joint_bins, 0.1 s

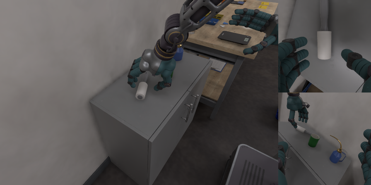R joints 60 43 11 129 92 66 -122, 615 -293 268, 81 59 -7, 56 -72 40, 202, tips 0 -119 232, 37 116 235, 0 116 235, -37 116 235. L joints -15 60 -30 84 34 18 -8, 907 184 104, 40 -8 -91, -85 -40 -34, 92, tips 0 62 231, 37 -58 234, 0 -58 234, -37 -58 234. Torso joints 174. Camera 549 698 636, 45 -56 -69, -80 -60 -3

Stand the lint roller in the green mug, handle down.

128 128 128 128 128 128 128 255 128 128 128 128 128 128 128 128 128 128 128 128 129 131 129 125 128 128 128 104 128 128 128 128 128 128 128 128 128 128 128 128 128
